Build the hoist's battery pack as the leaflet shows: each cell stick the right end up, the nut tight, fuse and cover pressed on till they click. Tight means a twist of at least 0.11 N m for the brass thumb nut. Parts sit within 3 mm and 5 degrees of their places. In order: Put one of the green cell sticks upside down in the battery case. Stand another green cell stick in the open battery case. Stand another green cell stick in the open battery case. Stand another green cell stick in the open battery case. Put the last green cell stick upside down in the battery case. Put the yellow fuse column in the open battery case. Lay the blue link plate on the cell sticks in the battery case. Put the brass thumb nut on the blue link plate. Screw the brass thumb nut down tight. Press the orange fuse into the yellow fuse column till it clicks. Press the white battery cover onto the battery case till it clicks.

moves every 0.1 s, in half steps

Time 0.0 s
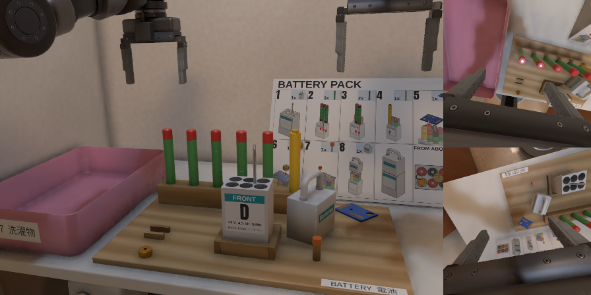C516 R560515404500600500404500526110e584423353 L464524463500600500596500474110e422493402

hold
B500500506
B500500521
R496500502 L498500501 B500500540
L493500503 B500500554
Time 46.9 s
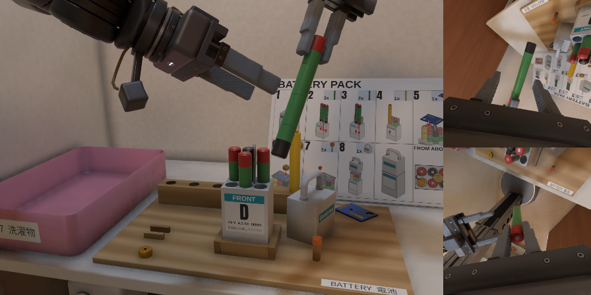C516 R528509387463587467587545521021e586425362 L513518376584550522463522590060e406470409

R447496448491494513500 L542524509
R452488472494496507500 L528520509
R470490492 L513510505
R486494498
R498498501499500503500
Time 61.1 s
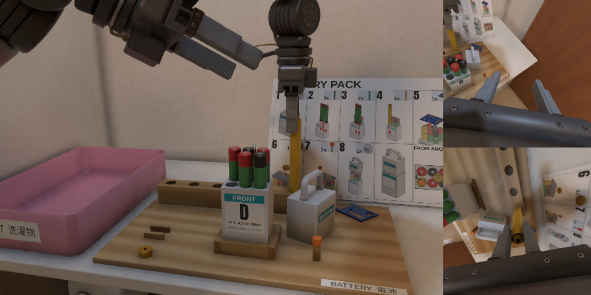C516 R533545446500600500524500597021e552442399 L506509364583550522538478410060e395520367

R490398489500488500500
R477398475500478500500
R464404462500468500500
R457412450500460500500
R451418443498456501500
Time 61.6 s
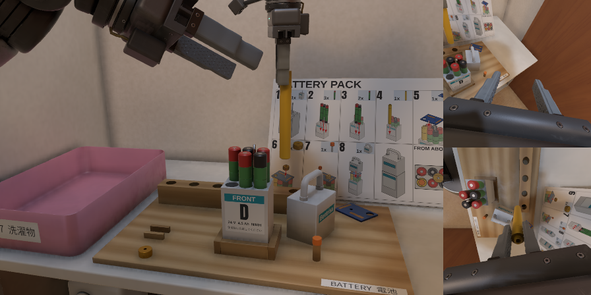C516 R526521438500600501500499600021e558424394 L506509364583550522538478410060e395520367

R451420441497456499500
R449418442497456499500
R449420442498456501500
R443436436498462501500e492448488
R435466427498470501500e484464499
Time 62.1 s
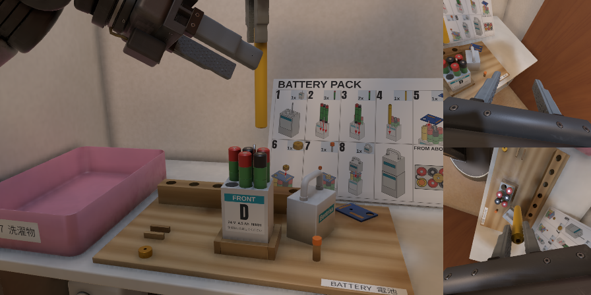C516 R513503422500600501464500593021e559410389 L506509364583550522538478410060e395520367

R430494422498478501500
R435514427498482501500
R452534445500488500500
R477558473
R492568493
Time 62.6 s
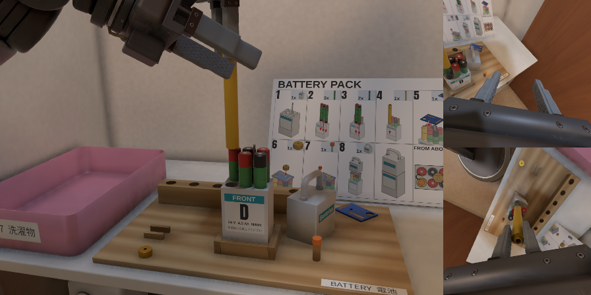C516 R501511409500600500454500589021e553411394 L505509364583550522538478410060e395520367

R501558502
R503538501
hold
hold
R497498499
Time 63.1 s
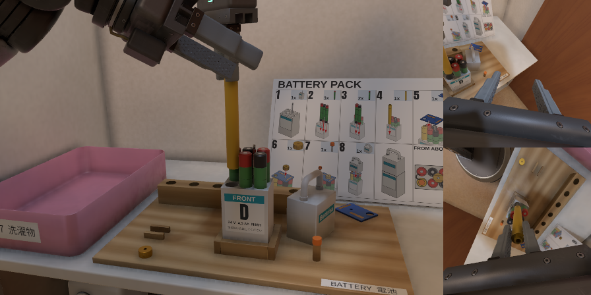C516 R501517409500600500454500589021e553418396 L506509364583550522538478410060e395520367

hold
R500502500
R497518499
R496536497e493522510
R496544497e492528511
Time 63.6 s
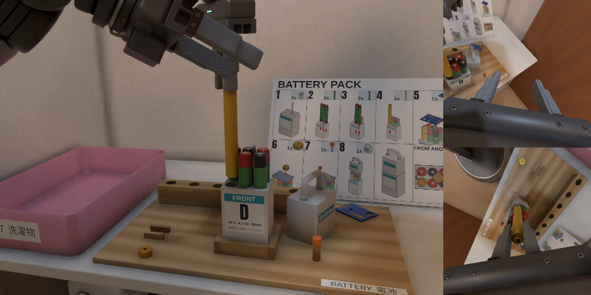C516 R501522409500600500454500589021e552421397 L506509364583550522538478410060e395520367

R499542498e495528509 Le499500503
R500546500
R500556500
R500576500498500501500
R498590501
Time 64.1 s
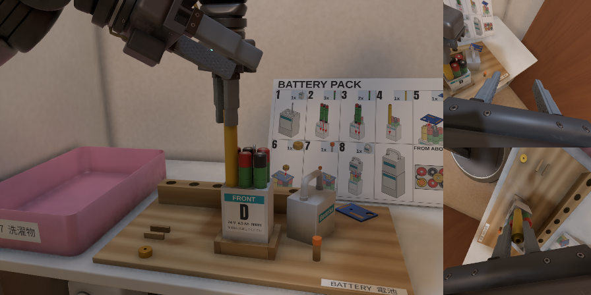C516 R500537409500600500454500589021e550431400 L506509364583550522538478410060e395520367

R501590502
R500580500499500498500
R500558500
R499538498
R500518500
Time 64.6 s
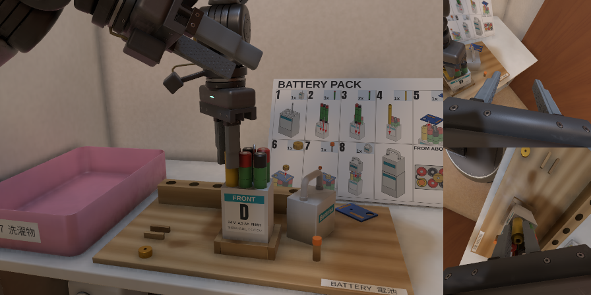C516 R500553409500600499454501589021e548446401 L506509364583550522538478410060e395520367

R500506500
hold
hold
hold
R500504500500500500519
hold
